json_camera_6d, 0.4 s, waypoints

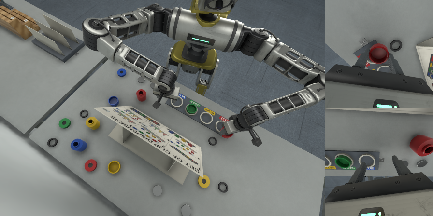R 20 -50 748, 2 25 97, -96 -26 9, 74. L 309 113 704, -5 41 91, -97 20 -14, 52. Base. Camera 744, 4 -41 -91
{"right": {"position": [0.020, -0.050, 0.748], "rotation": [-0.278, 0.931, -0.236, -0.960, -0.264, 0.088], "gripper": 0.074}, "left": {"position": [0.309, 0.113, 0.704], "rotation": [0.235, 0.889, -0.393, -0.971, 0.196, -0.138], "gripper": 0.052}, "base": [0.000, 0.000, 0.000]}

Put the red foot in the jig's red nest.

{"right": {"position": [-0.058, -0.069, 0.740], "rotation": [-0.527, 0.845, -0.089, -0.841, -0.504, 0.195], "gripper": 0.074}, "left": {"position": [0.310, 0.078, 0.727], "rotation": [0.235, 0.892, -0.386, -0.971, 0.197, -0.136], "gripper": 0.042}, "base": [0.000, 0.000, 0.000]}
